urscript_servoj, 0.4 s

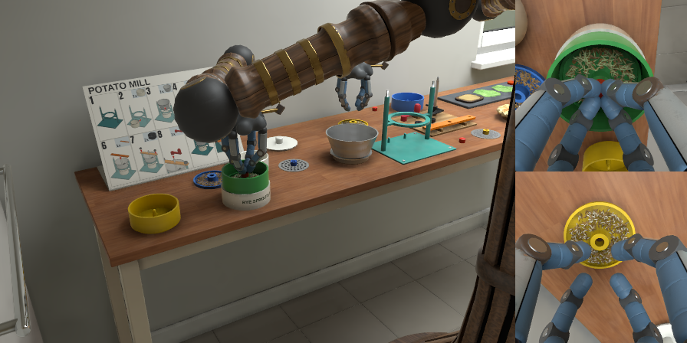R joints 58 78 -99 94 77 -82 -51, 696 -364 86, 0 0 -100, 0 100 0, 39, tips 0 -29 179, 29 0 179, 0 29 179, -29 0 179. L joints 67 72 -100 119 69 -91 77, 563 299 102, 0 0 -100, -92 -39 0, 6, tips 0 13 179, 13 0 180, 0 -13 180, -12 0 180. Torso joints 440. Base. Camera -348 1081 642, 67 -61 -42, -69 -73 -4
servoj([1.0073, 1.3528, -1.7331, 1.6441, 1.3415, -1.4248, -0.8983]) # right
rq_move(204) # right
set_thumb([0.000, -0.029, 0.179]) # right
set_index([0.029, 0.000, 0.179]) # right
set_middle([0.000, 0.029, 0.179]) # right
set_ring([-0.029, 0.000, 0.179]) # right
servoj([1.1634, 1.2487, -1.7411, 2.0847, 1.2057, -1.5830, 1.3490]) # left
rq_move(247) # left
set_thumb([0.000, 0.013, 0.179]) # left
set_index([0.013, 0.000, 0.180]) # left
set_middle([0.000, -0.013, 0.180]) # left
set_ring([-0.012, 0.000, 0.180]) # left
set_torso([0.440])
set_base([0.000, 0.000, 0.0000])

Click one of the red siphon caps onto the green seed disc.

servoj([1.0038, 1.3520, -1.7333, 1.6389, 1.3418, -1.4247, -0.8999]) # right
set_index([0.030, 0.000, 0.178]) # right
servoj([1.1613, 1.2401, -1.7685, 2.0663, 1.1862, -1.5590, 1.3428]) # left
rq_move(255) # left
set_thumb([0.000, 0.005, 0.176]) # left
set_index([0.002, 0.000, 0.175]) # left
set_middle([0.000, -0.002, 0.174]) # left
set_ring([0.000, 0.000, 0.175]) # left
set_base([0.000, 0.000, -0.0003])
